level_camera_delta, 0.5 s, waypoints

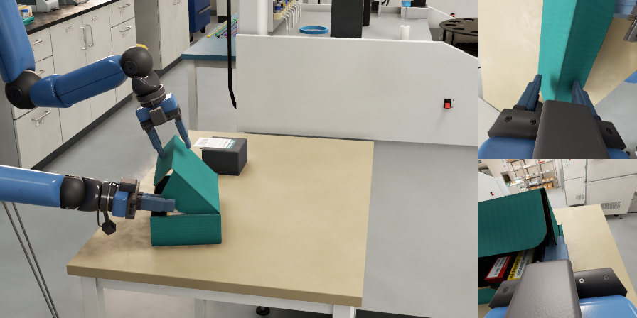R -163 645 1364, 98 17 5, 5 0 -100, 2. L -161 559 1504, 34 94 2, -94 34 -5, 58. Base. Camera 746, 0 37 93, 100 1 0

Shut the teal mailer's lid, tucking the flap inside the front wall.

R500499501500500500498 L514513502503500463461 B500500500
